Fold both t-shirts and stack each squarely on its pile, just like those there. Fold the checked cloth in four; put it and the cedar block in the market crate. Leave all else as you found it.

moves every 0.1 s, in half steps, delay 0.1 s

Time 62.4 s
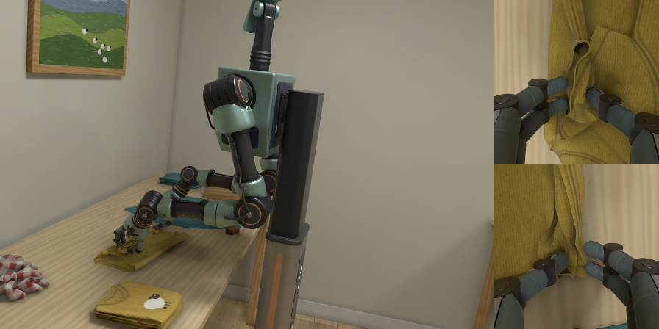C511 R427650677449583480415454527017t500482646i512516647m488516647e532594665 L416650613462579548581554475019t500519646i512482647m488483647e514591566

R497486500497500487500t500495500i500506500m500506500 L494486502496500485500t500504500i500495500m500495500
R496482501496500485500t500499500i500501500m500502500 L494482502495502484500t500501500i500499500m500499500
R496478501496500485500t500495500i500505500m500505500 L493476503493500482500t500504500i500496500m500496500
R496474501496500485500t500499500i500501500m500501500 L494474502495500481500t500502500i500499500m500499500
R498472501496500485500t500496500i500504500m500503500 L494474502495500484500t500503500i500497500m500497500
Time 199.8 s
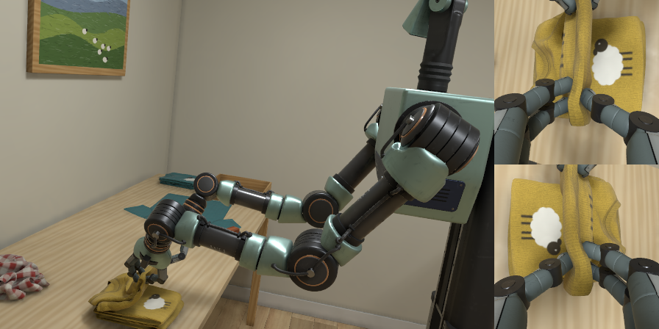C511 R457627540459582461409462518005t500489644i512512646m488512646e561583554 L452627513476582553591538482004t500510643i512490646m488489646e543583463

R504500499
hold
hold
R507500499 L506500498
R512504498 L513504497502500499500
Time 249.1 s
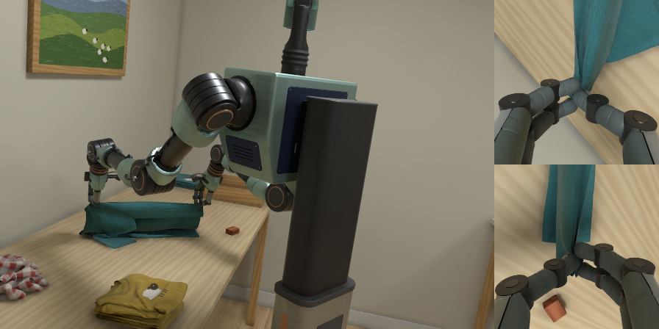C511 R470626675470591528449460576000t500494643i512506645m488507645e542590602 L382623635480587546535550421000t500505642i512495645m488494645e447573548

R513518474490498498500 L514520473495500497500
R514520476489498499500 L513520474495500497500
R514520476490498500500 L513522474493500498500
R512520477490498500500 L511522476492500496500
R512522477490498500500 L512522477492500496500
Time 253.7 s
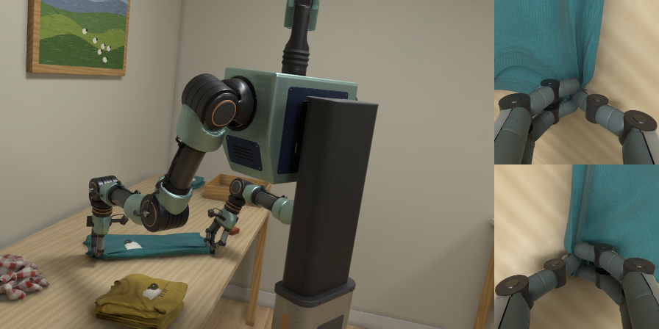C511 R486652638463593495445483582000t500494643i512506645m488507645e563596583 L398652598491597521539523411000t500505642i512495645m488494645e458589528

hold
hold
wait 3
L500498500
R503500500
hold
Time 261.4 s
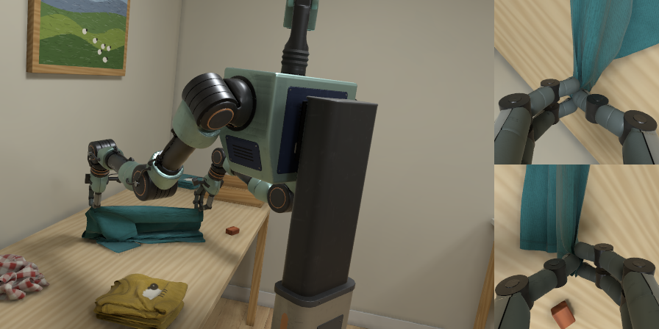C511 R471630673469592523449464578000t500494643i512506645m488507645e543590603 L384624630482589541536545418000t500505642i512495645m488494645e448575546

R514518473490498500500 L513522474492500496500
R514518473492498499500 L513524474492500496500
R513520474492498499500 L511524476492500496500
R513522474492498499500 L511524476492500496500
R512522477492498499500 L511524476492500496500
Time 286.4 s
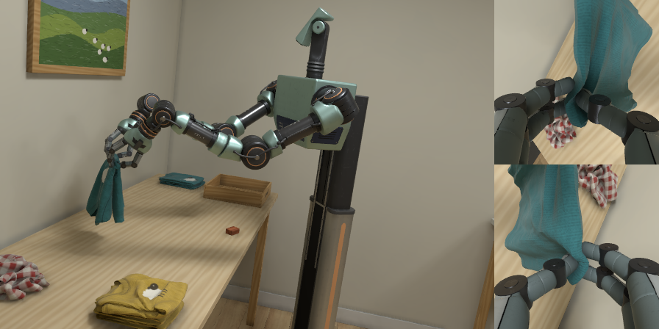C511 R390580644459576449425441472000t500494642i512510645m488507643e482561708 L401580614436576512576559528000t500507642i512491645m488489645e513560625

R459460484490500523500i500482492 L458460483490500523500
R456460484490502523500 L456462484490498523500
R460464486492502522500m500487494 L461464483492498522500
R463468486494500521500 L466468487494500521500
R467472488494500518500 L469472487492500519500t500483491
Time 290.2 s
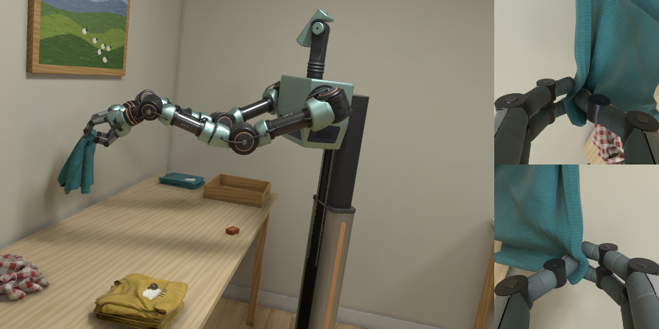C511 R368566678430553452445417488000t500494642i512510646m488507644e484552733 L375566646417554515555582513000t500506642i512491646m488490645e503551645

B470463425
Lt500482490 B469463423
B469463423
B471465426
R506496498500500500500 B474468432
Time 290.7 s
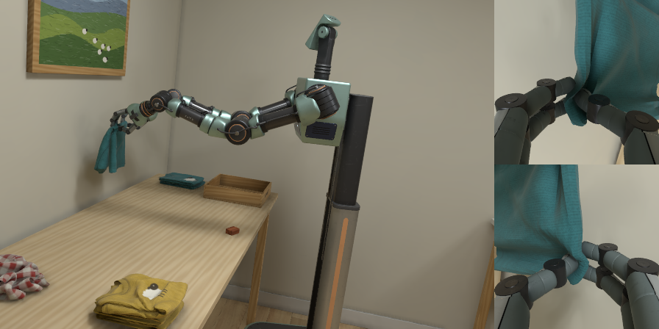C511 R381566758420553472444417504000t500494642i512510646m488507644e507552779 L380566725424554537557582497000t500506642i512491646m488490645e501551688

L505498496500502500500 B478472442
B482477453
L501498492 B488484468
B493491481
B498495494
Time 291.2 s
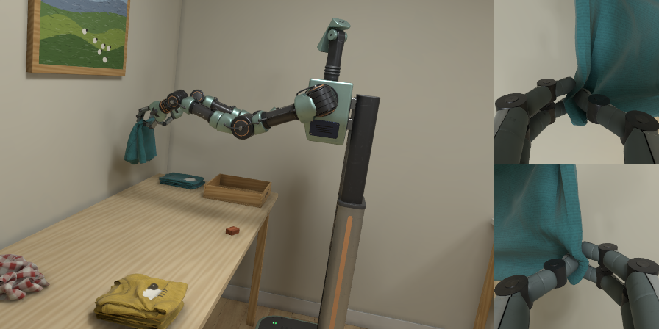C511 R398565800417553484445417512000t500494642i512510645m488507644e524551801 L391565768431554548556582488000t500506642i512491646m488490645e505550712

B500491500
B501480501
B500469501
B500458500
B500449500
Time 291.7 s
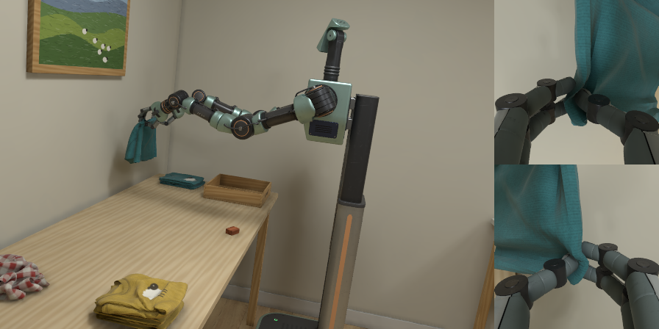C511 R399566806417553485445417512000t500494642i512510645m488507644e526552808 L392566774431554549556582489000t500506642i512491646m488490645e507551719

B500441500
B500437500
B500433500
B500431500
B500430500
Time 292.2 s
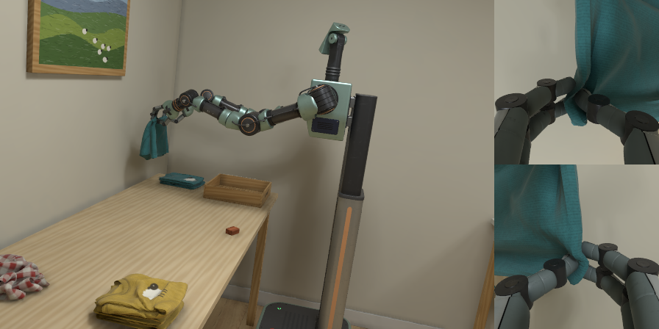C511 R407566842417553484445417512000t500494642i512510645m488507644e534552845 L400566810431554548556582488000t500506642i512491646m488490645e515551756

B500429500
B500431500
R503498500 B500436500
B500444500
B500452500
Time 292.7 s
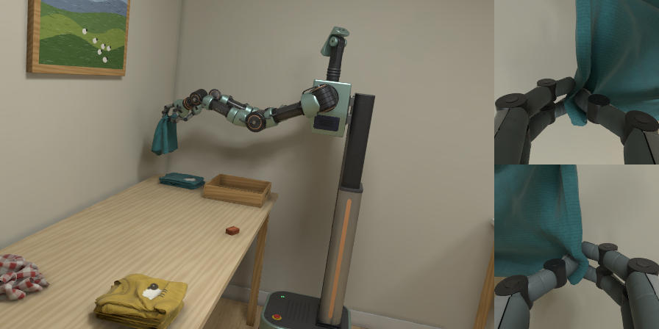C511 R413566874417553484445417512000t500494642i512510645m488507644e540552872 L407566842431554548556582488000t500506642i512491646m488490645e520551783

B500462500
B500470500
B500481500
hold
hold
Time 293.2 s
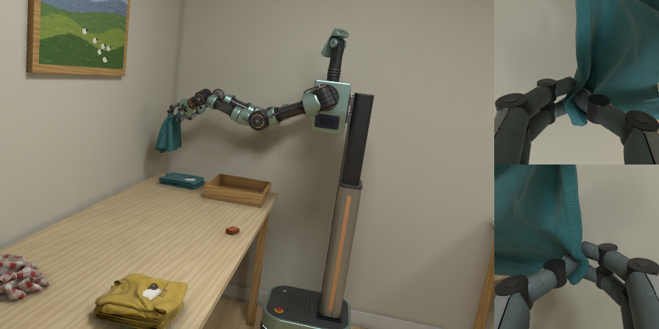C511 R417566890417553484445417512000t500494642i512510645m488507644e543551891 L410566858431554548556582488000t500506642i512491646m488490645e524551802

hold
hold
hold
hold
hold
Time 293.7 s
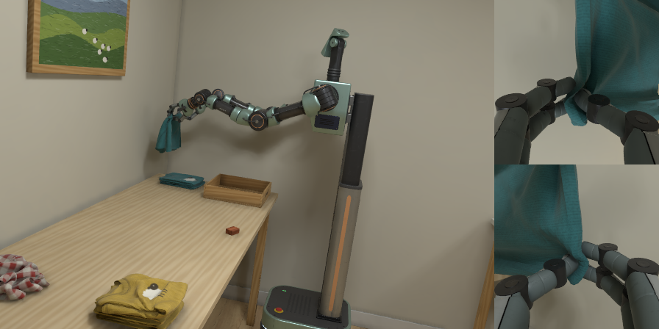C511 R416566888417553484445417512000t500494642i512510645m488507644e543551891 L410566856431554548556582488000t500506642i512491646m488490645e524551802

hold
hold
L503498495
hold
hold
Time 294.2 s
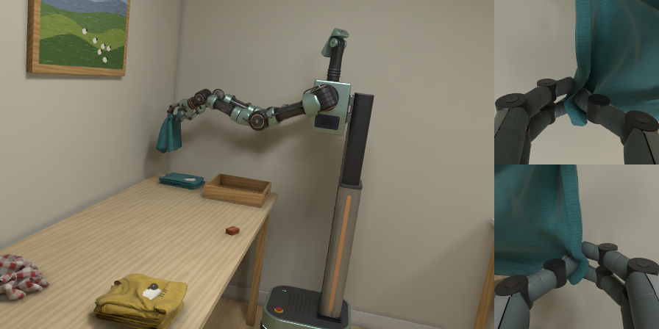C511 R416566889417553484445417512000t500494642i512510645m488507644e543551891 L410566856431554548556582488000t500506642i512491646m488490645e524551802

hold
hold
hold
hold
hold
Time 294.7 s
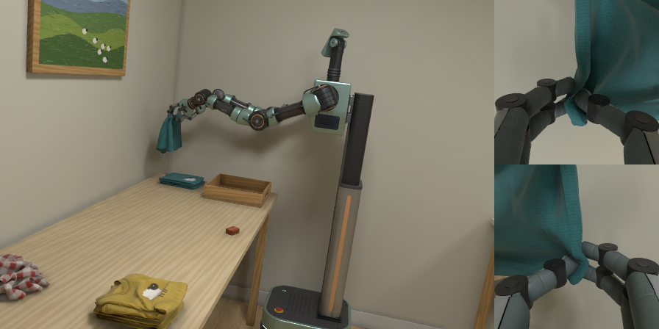C511 R416566889417553484445417512000t500494642i512510645m488507644e543551891 L410566856431554548556582488000t500506642i512491646m488490645e524551802

hold
hold
hold
hold
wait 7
R504502499e497498503 L504502499e496498501
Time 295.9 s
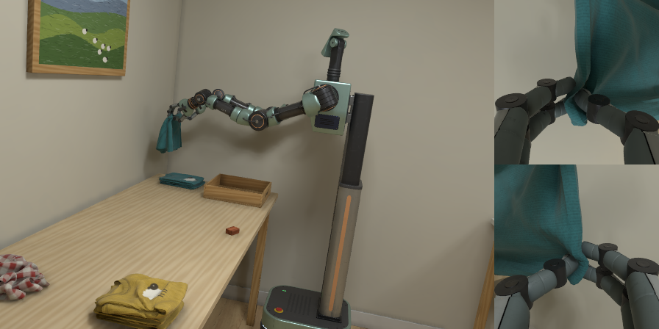C511 R416566889417553484445417512000t500494642i512510645m488507644e543551891 L410566856431554548556582488000t500506642i512491646m488490645e524551802

R504516499e497512503 L504516499e496510501
R504532499e497526503 L504532499e496526501
R504546499e497536503 L503546500e497534500
R503548500e497538503 L503548500e497538500
R503546500e497538503 L504546499e497538500
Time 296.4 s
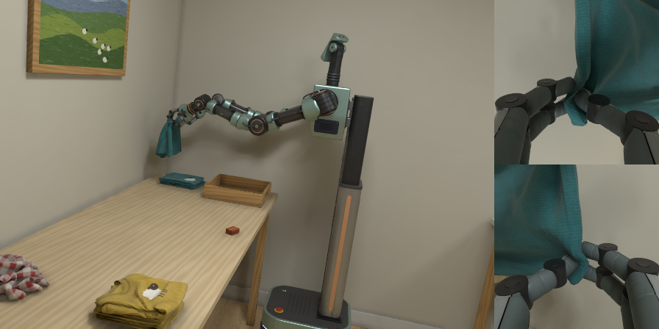C511 R416575889417553484445417512000t500494642i512510645m488507644e544560891 L410575857431554548556582488000t500506642i512491646m488490645e525559802

R504540499e497536503 L504540499e497536500
R504538499e497534503 L504538499e496534498
R504538499e496534501 L504538499e494534499
R504538499e497536503 L504540499e496536498
R504540499e497536503 L503542497e496536498
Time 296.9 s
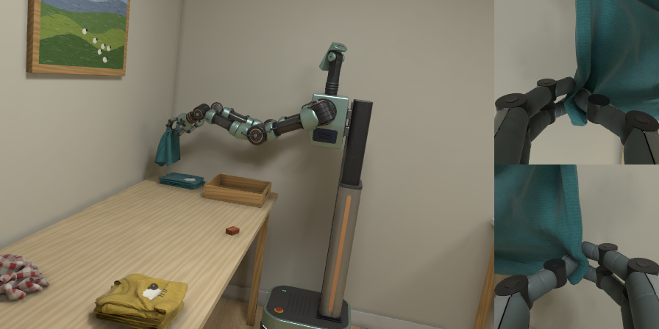C511 R416585889417553484445417512000t500494642i512510645m488507644e544568891 L410585857431554548556582488000t500506642i512491646m488490645e525568802

R502536499e496532501 L503536497e494534499
R503532497e496534501 L504532499e494534499
R504520499e494528502 L504520499e496528501
R504508499 L504508499
hold
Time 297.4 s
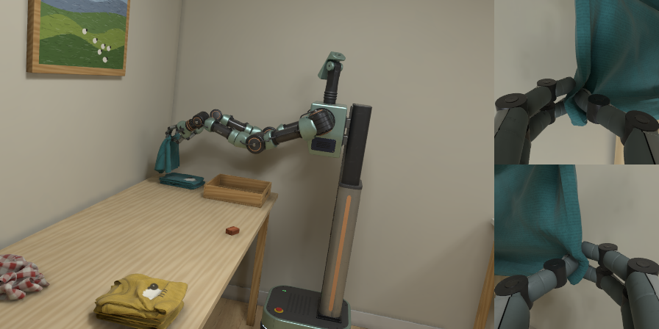C511 R416594889417553484445417512000t500494642i512510645m488507644e543580891 L410594856431554548556582488000t500506642i512491646m488490645e524579802

hold
hold
hold
hold
hold
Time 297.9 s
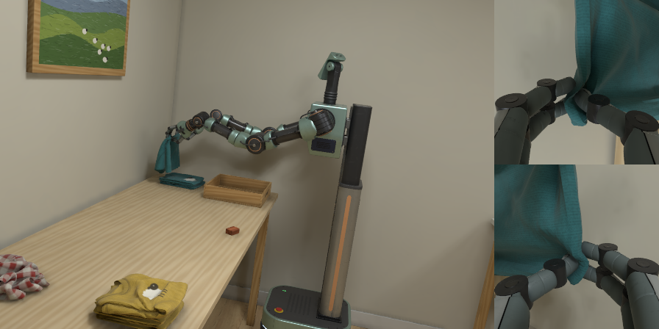C511 R416594888417553484445417512000t500494642i512510645m488507644e543579891 L410594856431554548556582488000t500506642i512491646m488490645e524579802

hold
R501498502 L500498500
R498500504500500503500 L497500503500500503500
R494504505501502504500 L491502505501502504500
R492506506502502506500 L489506509502502506500
R489508506501502507500 L485508507502502509500
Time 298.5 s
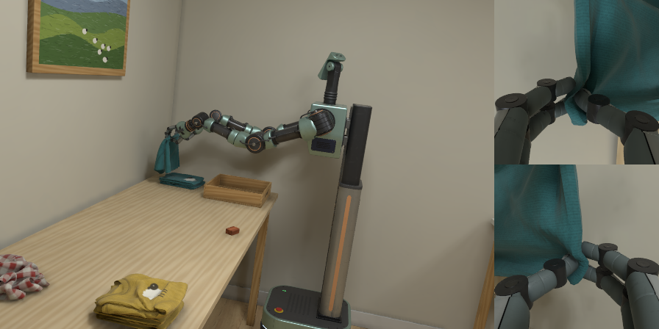C511 R415595889416552485447416512000t500494642i512510645m488507644e543579891 L408595857430552549554583488000t500506642i512491646m488490645e523577802

R488510507502502509500 L486512509502502509500
R489514506503502510500 L485514507502502512500
R492518506503502510500 L488518507502502512500
R497524505503502510500 L493524503502502512500
R500526503503502510500 L498524501503500510500
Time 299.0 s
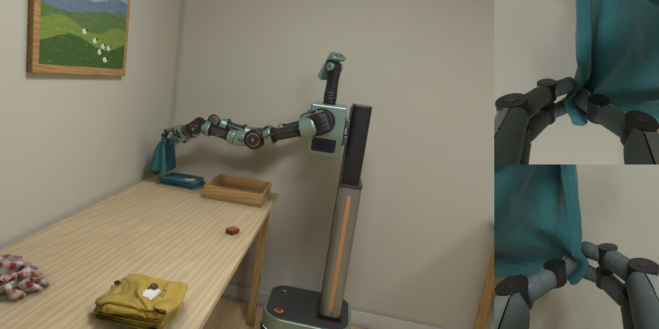C511 R411599891412546487453413511000t500494642i512510645m488507644e543578892 L404599860427546551547587489000t500506642i512491646m488490645e522573802

R503530500501502507500 L503530497501500507500
R504530499 L507532497i500518491
R509530498499500498500 L510528497499500498500
R513524497498500494500 L516524497499500493500
R522520495498500488500 L525518495498500488500
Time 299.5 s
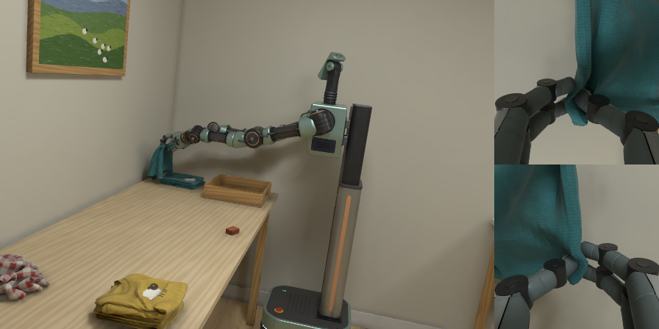C511 R411607892410542489457411511000t500494642i512510646m488507644e544580892 L403607860425542551543589489000t500506642i512491646m488490645e521572801

R531516493496500483500 L532518492496500483500
R535514492495500481500 L538516490495500481500
R535514492494500479500 L536510491496500480500
R534512491495500478500 L536512491495500478500
R532510492496500480500 L532510492495500481500
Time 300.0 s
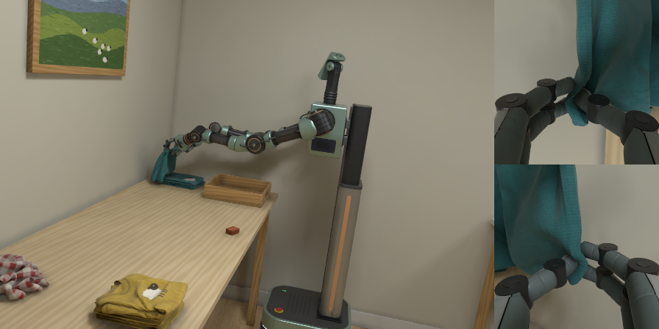C511 R417612890417554487444418514000t500494642i512510645m488507644e546584891 L409612858432554550556582487000t500506642i512491645m488490645e524579801

R532510492496500483500 L532512492495500481500
R535510492496500483500 L533510493496500483500
R533508493496500483500 L535506492496500483500
R533510493496500483500 L535510492497500484500
R532508492496500485500i500482492 L533508493496500485500
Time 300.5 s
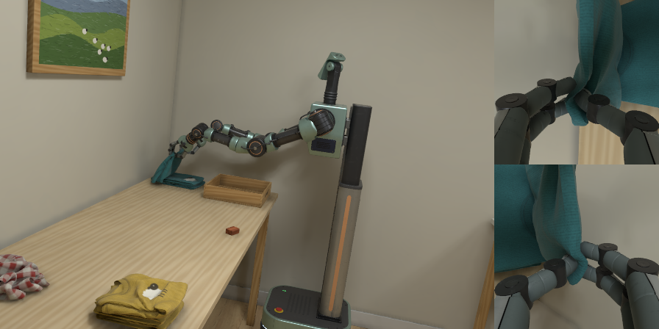C511 R426616888428568485431430517000t500494642i512510645m488507644e548587890 L418616856443568547570570483000t500506642i512491645m488490645e527583801

R532510492496498485500 L533512493496500485500
R532510492496498485500 L532510492496502485500
R533512493496500485500 L532510492496502485500
R531510493497500487500 L531508493497500487500
R528510493497500487500 L531510493497500487500
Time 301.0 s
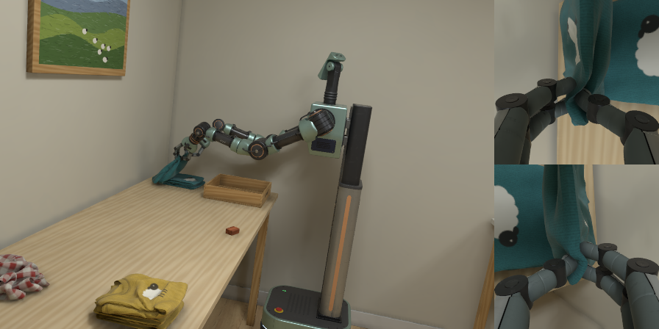C511 R433619886437575482423439519000t500494642i512510646m488507644e549589889 L425619854452575545577561481000t500506642i512491645m488490645e528586802

R526508494498500488500 L528508493498500488500
R523508494498500488500 L523506494497500490500
R521506494498500491500 L519506495498500491500
R517504496498500494500 L517506496499500493500
R513502497499500496500 L515504496498500494500
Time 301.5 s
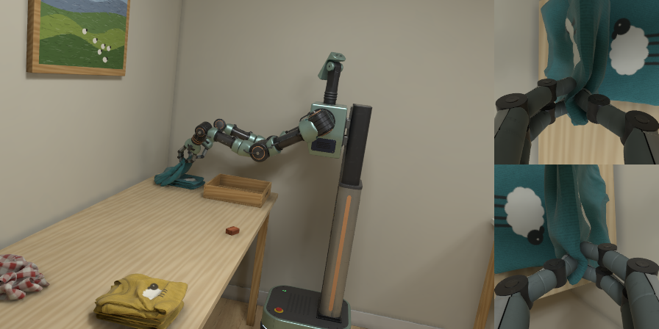C511 R440622885445581480417448520000t500494642i512510646m488507644e550591888 L432622853460581543583552480000t500506642i512492645m488490645e530588802

R510500500499500496500 L510500497499500496500
R506498498
R504498499 L504498499
hold
hold
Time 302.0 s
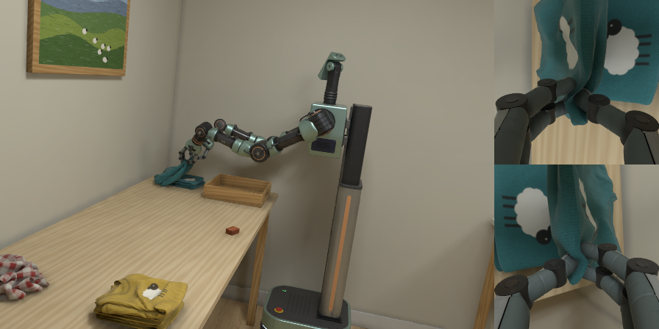C511 R441623884447582479416450521000t500494642i512510646m488507644e550591888 L433623853462582543584550480000t500506642i512492645m488490645e530588802

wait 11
R507500499 L506500498499500498500
R512504498500500497500 L512504496
R517508496499500493500 L519508495498500494500
R522512495498500491500 L523512494498500491500
R525516493497500490500 L525514495497500490500
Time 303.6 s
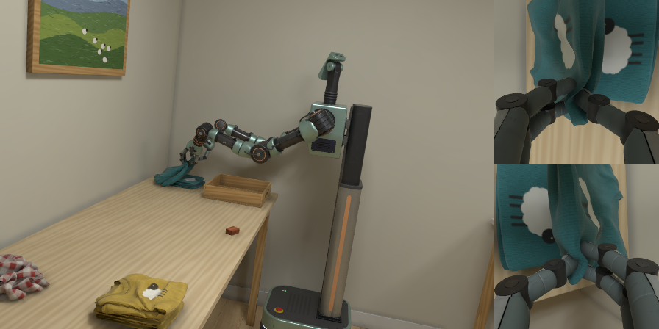C511 R444625884450584479414453521000t500494642i512510646m488507644e551592888 L436625852465584542586546479000t500506642i512492645m488490645e531590802

R525518493497500490500 L525518495497500490500
R522518495497500490500 L522520495498500488500
R522520495498500488500 L521522494498500488500
R519522495498500488500 L521522494498500491500
R516522495498500491500 L519522495498502491500
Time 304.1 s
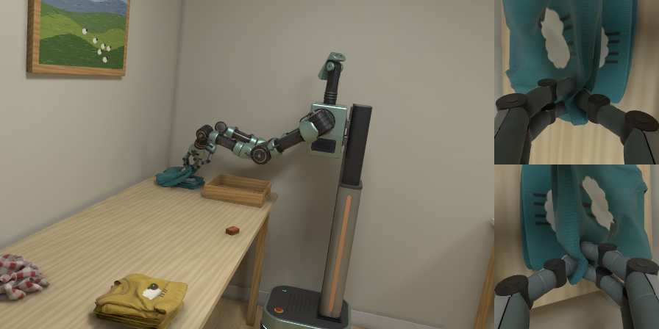C511 R449631882458588477410463522000t500494642i512510646m488507644e552593888 L441631851473588540590538478000t500506642i512492645m488490645e532591801

R516524497498500491500 L517524496498502491500
R516526497498500491500 L515524496498500491500
R513526497497500493500 L513524497498500494500
R512522498498500494500 L510522497498500494500
R510518500499500496500 L509520498498500494500
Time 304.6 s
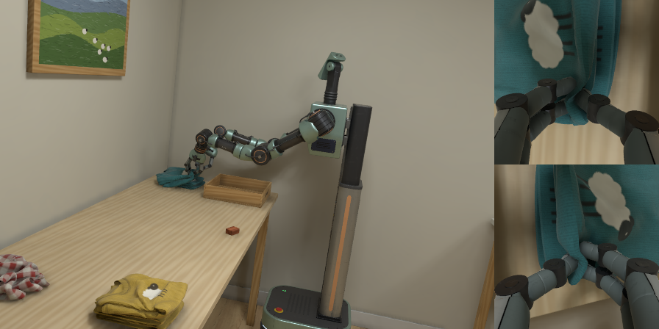C511 R452637882464590475408469523000t500494642i512510646m488507644e552594888 L444637850479590539592532477000t500506642i512492645m488491645e532591801

R507512499500500497500t500519489 L506512498
L504504499
hold
hold
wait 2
R506502498499500498500 L507500499500500497500
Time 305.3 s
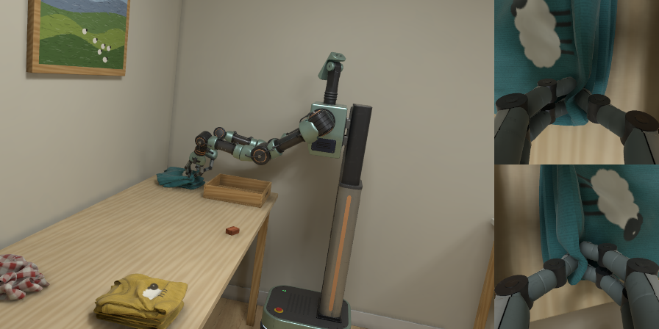C511 R453640882465590475407470523000t500494642i512510646m488507644e553594888 L445640850481590538593530477000t500506642i512492645m488491645e532591801

R510504497 L512504498
R513506497500500497500 L510504497500500497500
R513504497500500497500 L510504497
L509502498
hold
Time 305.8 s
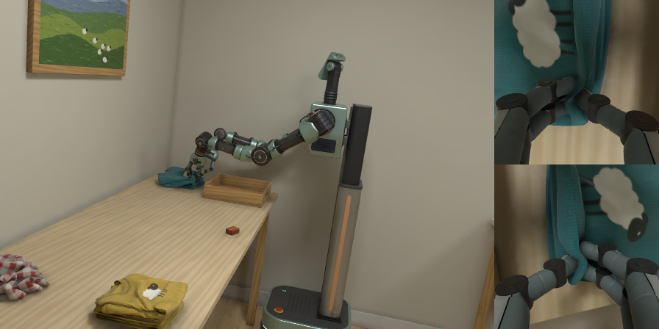C511 R455641881467591475407472523000t500494642i512510646m488507644e553595888 L447641849482591538593528477000t500506642i512492645m488491645e533592801

R502498499
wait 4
R504496499
Rt500517491i500484493m500487495 L504498499499498498500t500484491i500515493m500514494
R507498499499500498500t500512494i500487495m500491497 Lt500487494i500512495m500511496
R507498499t500511495i500489495m500492497 L506496498500500497500t500489495i500511495m500510496
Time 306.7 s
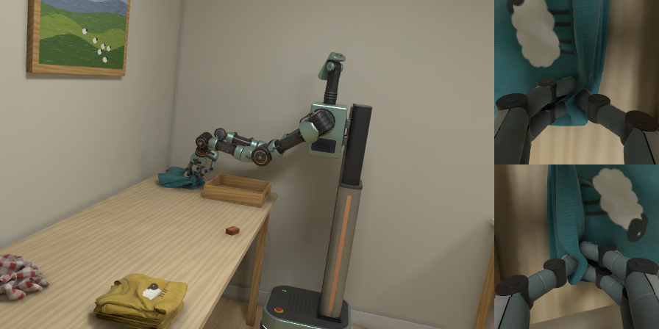C511 R455641881467591475407472523000t500494643i512510646m488507645e554595888 L447641849482591538594527478000t500506643i512492645m488490645e533592801

R510496500500500497500t500507497i500492497m500495498 L507496497t500493497i500507497m500507497
R510494500500500497500t500497500i500500499m500503500 L507496497500500497500t500503501i500499500m500500499
R510494497t500491502i500505500m500508501 L509496498499500496500t500509502i500493501m500495501
R510494497497500497500t500491502m500508501 L509494498t500510502i500493501m500494501
R510494497499500496500t500488502i500509501m500510502 L509494498499500496500t500512502i500491501m500491502
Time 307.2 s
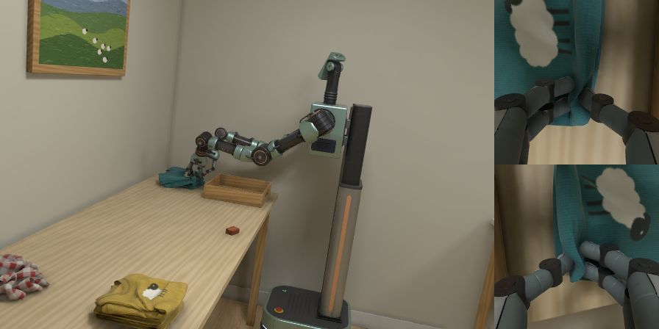C511 R457640880469591474406475523010t500486645i512513646m488513646e554596888 L448640849485592537594524477011t500514645i512487646m488486646e533592801

R510492500501500494500t500494501i500506501m500506501 L510494500498500494500t500506501i500495500m500495501
R509492498499500493500t500494500i500506500m500506500 L509492498498500494500t500506500i500494500m500494500
R509492498497500493500i500504500m500504500 L509492498498500494500t500503500
R509492498497500493500t500495500i500505500m500505500 L509492498498500491500t500505500i500494500m500495500
R510490500498500491500i500504500m500504500 L509490498498500491500i500496500
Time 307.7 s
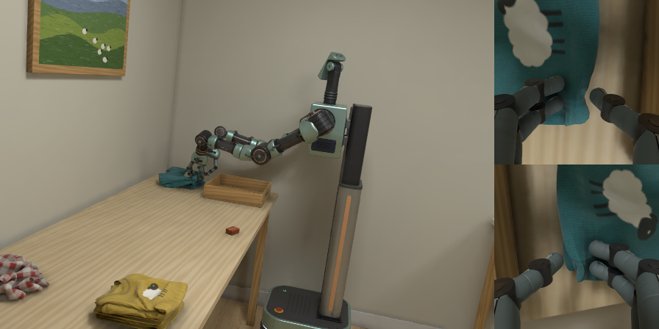C511 R459639880475593472405481523028t500477645i512522647m488522646e553594888 L450639849491593536596518477028t500523646i512478647m488478647e531590801

R512490498498500491500t500497500i500503500m500504500 L512490496498500491500t500503500i500497500m500497500
R512492498498500491500t500498500i500502500 L513490494498500491500t500502500i500498500
R514492499498500491500 L515490496498500491500m500498500
R514490499498500491500t500499500i500501500 L516490495498500491500t500501500i500499500
R514490499498500491500i500501500 L516492495498500491500i500499500
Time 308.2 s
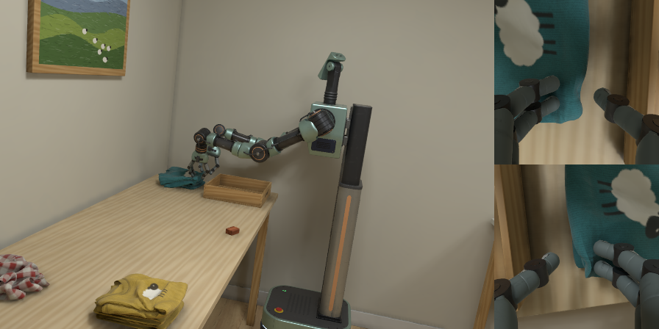C511 R462637880482594471403489524035t500474646i512525647m488526647e551592889 L453638847498594534597510477035t500526646i512475647m488475647e530588801

R512490498499500493500t500499500i500502500m500501500 L513490494499500493500t500501500i500498500m500499500
R507488499499500496500t500499500 L509488495499500496500t500501500m500499500
R500484500t500498500i500502500m500502500 L502484496t500502500i500498500m500498500
R495480504 L494478499
R489476506t500497500i500502500m500503500 L489474499501500502500t500503500i500498500m500497500
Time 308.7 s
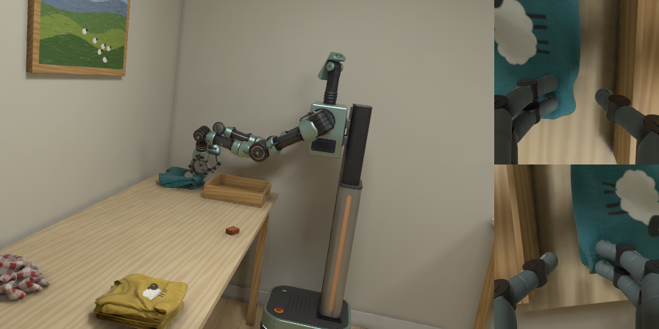C511 R462634880486594470403493524038t500472646i512527647m488527647e550590890 L454635847501594533597507477039t500528646i512473647m488473647e528587801

R486470509501500504500t500498500m500502500 L484470500501500504500t500502500m500498500
R484466508501500507500t500498500i500503500m500502500 L483468498501500504500t500502500i500498500m500498500
R485466507501500507500i500502500 L482464500502500506500i500498500
R485464507501500507500t500497500i500503500m500503500 L482464500503500507500t500503500i500497500m500497500
R485462507501500507500 L483462501503500507500
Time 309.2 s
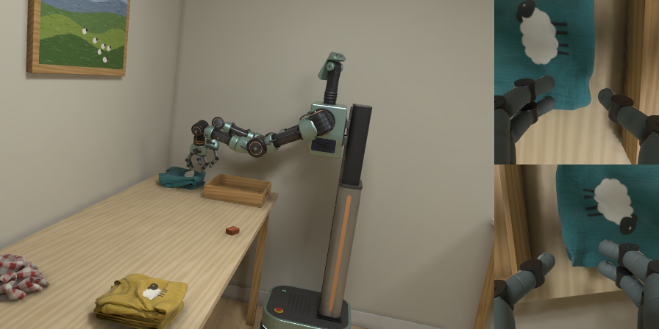C511 R458627882482594470404489524043t500469646i512530647m488530647e547587891 L449628847498594534597510477044t500531646i512470647m488470647e526583801

R485460507501500507500t500496500i500503500m500504500 L484460500502500509500t500503500i500497500m500496500
R484458508502500509500i500503500 L484458500502500509500t500503500i500497500
R484456508502500509500t500496500i500504500m500504500 L483456501502500509500t500504500i500496500m500497500
R485456507501500507500 L484456500502500506500m500497500
R487456506501500507500t500497500i500503500m500503500 L484458500502500506500t500503500i500497500m500497500
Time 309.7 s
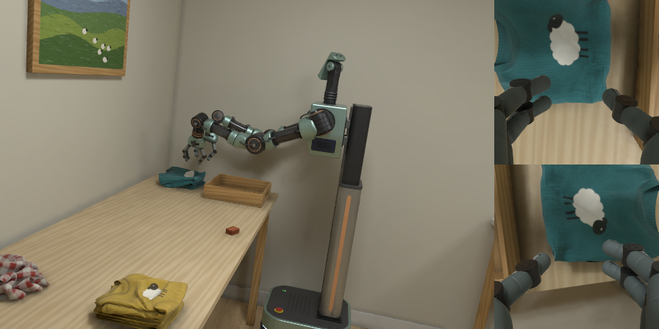C511 R452616884475592471405481524054t500464646i512535647m488535647e544582893 L444616847491593537596518477054t500536646i512465647m488466647e523578800

R489462506501500507500 L486460499502500506500
R489464506t500498500i500502500m500502500 L490464500502500506500t500502500i500498500m500498500
R491470505501500504500 L493468501
R493474503501500504500i500502500m500502500 L493474501501500504500i500498500m500498500
R496480501m500501500 L494480499t500501500
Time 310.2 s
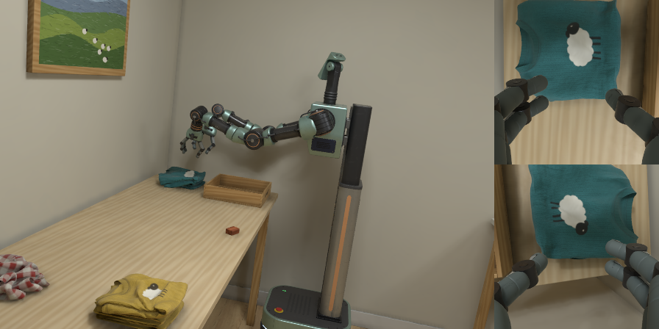C511 R449608886471591472406477523059t500462646i512537647m488537647e543578894 L440608848487592538595523477058t500538646i512463647m488463647e521573800

R498484501500500503500 L497484500
R500490500 L500490500501500502500
hold
L504498499
hold
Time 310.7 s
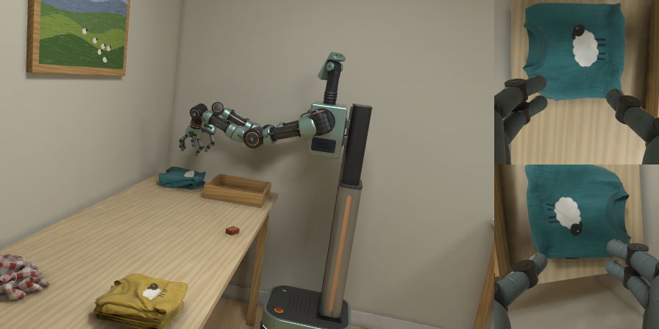C511 R448606886470591472406476523059t500461646i512538647m488538647e542577894 L439606848486591538594524478060t500539646i512462647m488462647e521572800

R506498501
R508502506503500500500 L504500492498500501500
R513506516506500498500t500499500i500501500m500501500 L506502482497500503500t500499500i500501500m500501500
R520514525509500495500 L508506468495498507500
R526518533512500496500t500498500m500502500 L510508458492498509500
R533524538515502496500i500501500 L514510450489498512500i500501500m500501500
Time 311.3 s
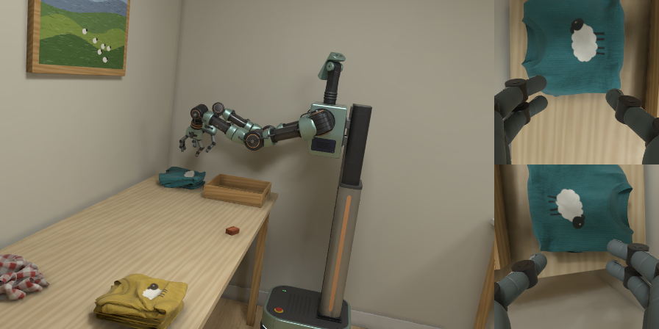C511 R451608890471593476405477522060t500461646i512538647m488538647e544580895 L439607843483592536594526478059t500538646i512463647m488463647e523578799

R537524542516502495500t500498500i500502500m500502500 L518510446487496513500t500499500
R540526542515502493500 L524512444487496513500t500496500i500503500m500503500
R542526543515502493500i500502500m500502500 L527512445487496513500t500498500i500502500m500502500
R543526540516502492500t500499500m500501500 L534510447488494510500t500496500i500503500m500503500
R543526537516502492500t500498500i500502500m500502500 L538510446488494510500t500499500i500501500m500501500
